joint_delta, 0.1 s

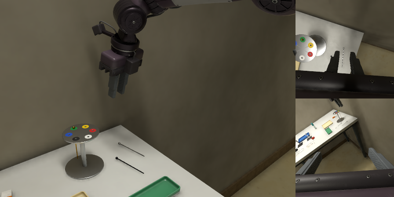R joints 31 58 -8 131 -64 19 -83, 417 -74 242, 22 89 -39, 88 -35 -32, 110. L joints -46 138 21 59 -58 38 -57, 609 530 173, 25 8 -97, 31 -95 0, 24. Torso joints 615. Camera 0 838 460, 75 -51 -42, -56 -83 0

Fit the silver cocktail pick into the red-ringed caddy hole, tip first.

R506500499500498501505500 L503502498499497504499500 T474
